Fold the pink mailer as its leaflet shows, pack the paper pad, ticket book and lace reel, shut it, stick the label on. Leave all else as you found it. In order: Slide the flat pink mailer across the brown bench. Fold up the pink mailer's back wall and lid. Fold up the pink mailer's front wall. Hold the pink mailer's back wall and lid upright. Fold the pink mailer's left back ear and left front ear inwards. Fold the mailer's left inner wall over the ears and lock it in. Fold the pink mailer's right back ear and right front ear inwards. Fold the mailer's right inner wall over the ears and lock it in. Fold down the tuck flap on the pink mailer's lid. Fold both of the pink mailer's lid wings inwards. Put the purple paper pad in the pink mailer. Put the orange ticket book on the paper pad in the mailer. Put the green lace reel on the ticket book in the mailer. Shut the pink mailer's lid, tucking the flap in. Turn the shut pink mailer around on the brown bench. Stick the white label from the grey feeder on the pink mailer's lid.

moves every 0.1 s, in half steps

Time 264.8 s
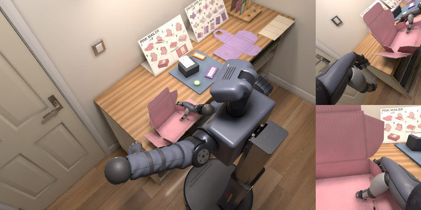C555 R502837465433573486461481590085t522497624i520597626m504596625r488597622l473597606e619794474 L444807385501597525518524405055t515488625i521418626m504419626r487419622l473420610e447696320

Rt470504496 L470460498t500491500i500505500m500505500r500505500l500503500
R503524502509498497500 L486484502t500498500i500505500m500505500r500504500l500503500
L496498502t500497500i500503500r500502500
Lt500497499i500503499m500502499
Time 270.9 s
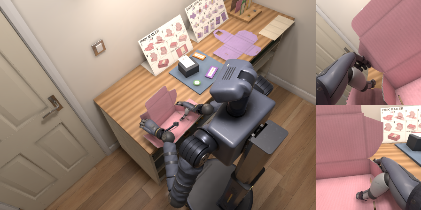C555 R501837466433573485461482590086t520496624i521598625m504596625r488597622l473597606e619794475 L453819433462585536562552441039t515481624i521428625m504425625r487425622l473423610e494805322

Rt472504497 L495502511i501497500e497502508
L509496480e506494477
Ri501492501 L520490450i501496500e512484448
Ri501492501 L516486443495500494500e496478446
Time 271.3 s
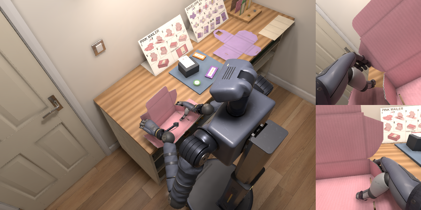C555 R502837466433573486461482590086t520496624i521598626m504596625r488597622l473597606e619794475 L455818429462585536562552441040t515481624i521425625m504426626r487425622l473423610e495804318

Rt472505497i501492501 L506484450486500485500e472476466
L499482460480500479500i500501500e458476483
L498482464480500479500e456478489
Rt472504496 L497488476486500488500e470484494
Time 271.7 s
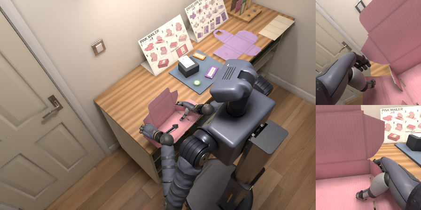C555 R502836465433572486461482590085t520496625i521595626m504596625r488597622l473597606e619794475 L456814419473593526567537436040t515481624i521425625m504426626r487425622l473423610e488799312

Ri501495500 L500496490493500495500
hold
hold
Ri501496501
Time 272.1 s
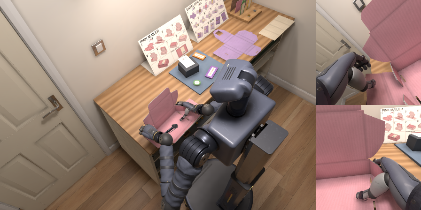C555 R502837465433573486461482590084t520497624i521595625m504596625r488597622l473597606e619794474 L456814418475594523568534435040t515481624i521425625m504426626r487425622l473423610e486798312

hold
Ri501497501
Le480490498
Le455476495
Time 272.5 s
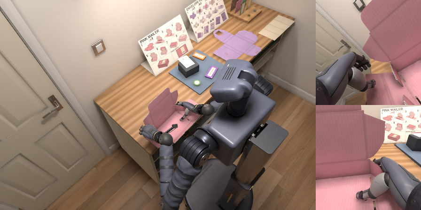C555 R502837465433573486461482590084t520497624i521596625m504596625r488597622l473597606e619794475 L456814418475594523568534435040t515481624i521425625m504426626r487425622l473423610e485797312

Le443466494
Le443464497
L493498500496502495500t500507500i500494500m500493500r500493500l500494500e443458497
L480488491488508486500t500515500i500486500m500485500r500486500l500488500e437448495
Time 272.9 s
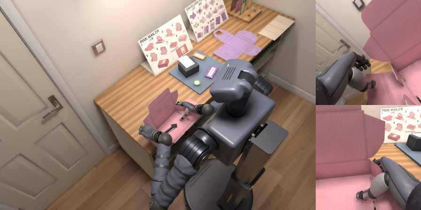C555 R502837465433573486461481590084t520497624i521596625m504596625r488597622l473597606e619794475 L455813417477595521568531434047t515484624i521422625m504422626r487421622l473419610e472789311

L467482477481512482500t500519500i500482500m500482500r500484500l500485498e436436487
L463484462479512481500m500487500r500487500
L466492444484510484500l500494498
L471506423491506491500
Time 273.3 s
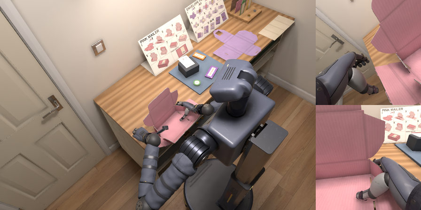C555 R502837465433573486461482590085t520497624i521596625m504596625r488597622l473597606e619794475 L448811406490599511565515426079t515501624i521406625m504406626r487405622l473406607e461773305

Ri502497501 L483524415500500497500e490368420
L507544427508494499500e491378443
L528562442514492500500e505426462
Ri501496501 L543572452520492499500e537492465
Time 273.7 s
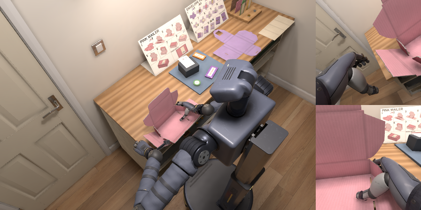C555 R502837465433573486461482590085t520497624i521597625m504596625r488597622l473597606e619794475 L451821391490598517568520429080t515501624i521406625m504406626r487405622l473405607e460750291

Rt471504497 L556570458523490499500e570538452
Ri501496501 L570554463529494501500
L576532478530498502500
L580510504523500502500
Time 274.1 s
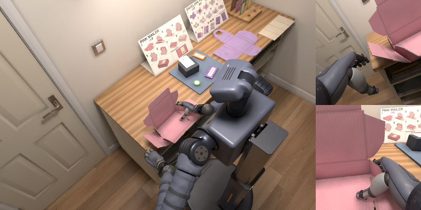C555 R502836465433573486461482590084t520497625i521597626m504596626r488597622l473597606e619794475 L467830385489592537571533437080t515501624i521406625m504406626r487405622l473405607e480759280

L574492527517496507500e594560485
L555482533512486514500e595568503
Rt471503496 L535480530508478520500
L528480529508474523500
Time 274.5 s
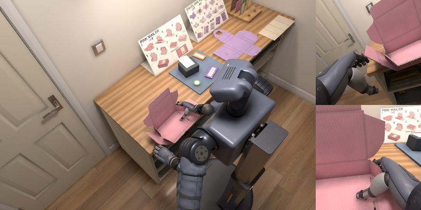C555 R502836465433573486461482590085t520497625i521596626m504596625r488597622l473597606e619793475 L477826392473587542572547449080t515501624i521406625m504406626r487405622l473405607e502773280

L530482531508474523500
L531486536510476524500
L531490539513478524500
L532492542514478525500
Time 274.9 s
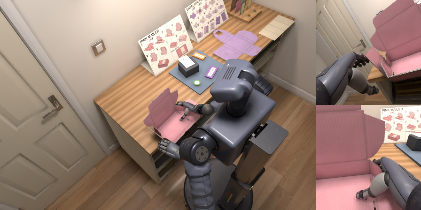C555 R502836465433573486461482590084t520497625i521596626m504596625r488597622l473597606e619794475 L484823399451576542570563467080t515501624i521406625m504406626r487405622l473405607e526786290

Rt472503495i501496500 L531492539514478522500
L523494530509476516500i499500500
R506524502512498496500 L514498525504476512500e538532554
R506522502517498497500t471503496 L511500522503476509500e518534551
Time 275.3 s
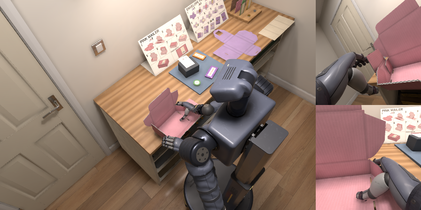C555 R502836465433573486461481590084t520497624i521596625m504596625r488597622l473597606e619794474 L488821405435567536566573483080t515501624i520406625m504406626r487405622l473405607e538794302

R506522502519500497500 L510500521503476509500e505534552
R506522502521500495500 L511500520501476508500i501499500e501532554
R506522502521500495500i501497501 L507500522501482508500e490528546
R506520502521500498500 L493500524501498506500t501499500e463524525
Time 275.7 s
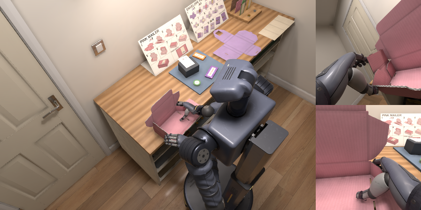C555 R502836465433574492462475589084t520497624i520596625m504596625r488597622l473597606e618795473 L490820409426562528563578495081t514502624i521405625m504406626r487405622l473405607e538801313

R505522503521500498500 L482502526500510500500i501500500e446516504
R505522503i502497501 L478502524500516497500e453510497
L481502521498514499500
L488502514t502498500
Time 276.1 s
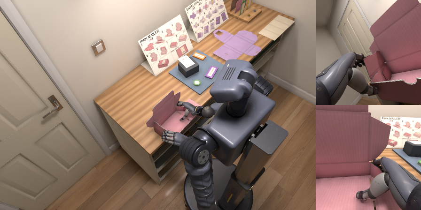C555 R502835465433574495463472588085t521497624i520597625m504596625r488597622l473597606e618796472 L486821413430562534562577488081t514502624i521405625m504406626r487405622l473405607e529804313

L495502507500502500500
Rt470502496 Lt502497501
Ri503496501 Lt503497501i500501500
L495500504
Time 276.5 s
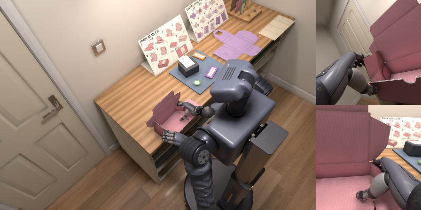C555 R502835465433574495463472589085t521497624i521597625m504596625r488597622l473597606e618796472 L486821413430562535563577488080t514501624i521406625m504406626r487405622l473405607e528804313

L492500504
Rt470502496 L491502506500498500500
L489502505
L489502505
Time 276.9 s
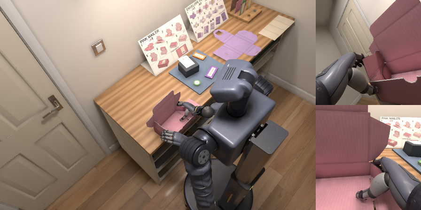C555 R502835465433574495463472589084t521497625i521597625m504596625r488597622l473597606e618796472 L485821414430562534563577488080t516501624i521406625m504406626r487405622l473405607e528804314

hold
Rt470502496
hold
Lt501497501
R504526505 L496502502500502503500
R504526505509496497500t470501496 L498502503500514503500t500497501
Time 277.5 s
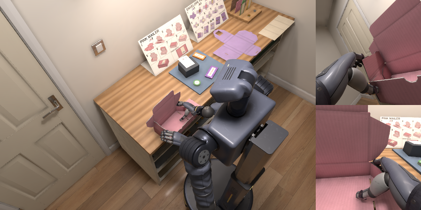C555 R502835465433574495463472589084t521497625i521597625m504596625r488597622l473597606e618796472 L485820414430562535562577488080t516501625i521406625m504406626r487405622l473405607e527804314

R504528505507496497500 L498502503502524504500t500497500
R504526505 L498502503502526504500t500499500r500501500
L498502503502526504500t499497500i500503500m500501499r500506500l500504502
Rt471500495i501496500 L499502504501528506500t499494501i500505501
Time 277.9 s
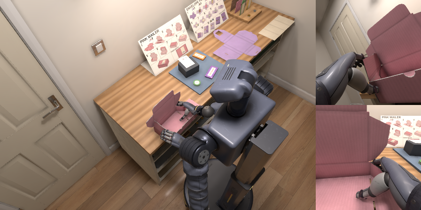C555 R502835465433574493462474589084t521497625i522596626m504596625r488597622l473597606e619795473 L485820415436560548557579478079t516500625i521407625m504406625r487407622l473406608e518801307

L498502506500528503500t499495501i500504501
L497502508494528498500t499496500i500503500m500501500r500503500l500502501
Rt471500495 L496504509489528495500t500498500i500501500
Ri501497501 L496504512489528492500
